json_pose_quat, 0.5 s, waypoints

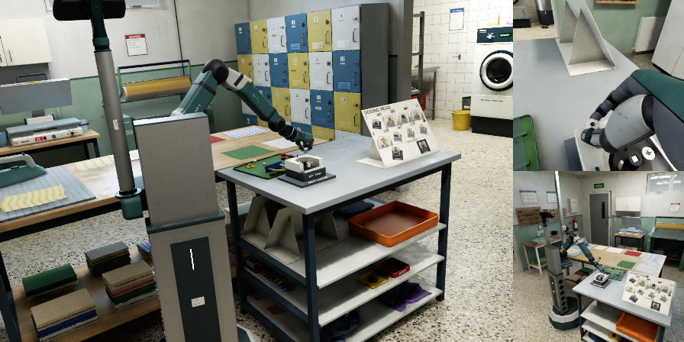R 253 -630 127, 55 -26 -79, -42 -91 0, 5, tips 15 32 124, 16 60 125, 7 44 63. Base. Camera -1511 136 624, 92 -27 -29, -31 -95 -8
{"arm": {"position": [0.253, -0.630, 0.127], "rotation": [0.071, 0.924, -0.205, 0.314], "gripper": 0.005, "thumb": [0.015, 0.032, 0.124], "index": [0.016, 0.060, 0.125], "middle": [0.007, 0.044, 0.063]}, "base": [0.000, 0.000, 0.000]}

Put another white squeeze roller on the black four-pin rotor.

{"arm": {"position": [0.200, -0.622, 0.115], "rotation": [0.083, 0.917, -0.237, 0.311], "gripper": 0.000, "thumb": [0.016, 0.042, 0.122], "index": [0.018, 0.050, 0.122], "middle": [0.007, 0.045, 0.063]}}
